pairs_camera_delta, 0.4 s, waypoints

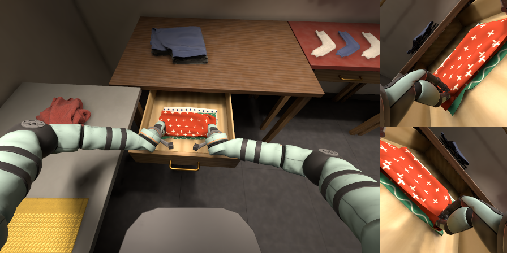R 93 44 751, 1 40 92, 7 -91 40, 0, tips 15 36 103, 17 48 106, 4 46 105. L -128 32 758, 1 40 92, -7 91 -40, 0, tips 13 -38 102, 18 -48 106, 3 -44 104. Base. Head 0 49. Camera 1321, 0 -53 -85

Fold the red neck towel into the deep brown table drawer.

R: rotation rx=-0.2 ry=+0.0 rz=+0.1 grip=+14 thumb thumb_x=-3 thumb_y=-11 thumb_z=+1 index index_x=+1 index_y=+6 index_z=-1 middle middle_x=-1 middle_y=+7 middle_z=+0 | L: rotation rx=-0.1 ry=+0.0 rz=+0.0 grip=+14 thumb thumb_x=-1 thumb_y=+14 thumb_z=+2 index index_x=-1 index_y=-4 index_z=-1 middle middle_x=+1 middle_y=-9 middle_z=+1 | base forward=+0 left=+0 turn_left=+0.0 | head pan=+0.0 tilt=-0.2
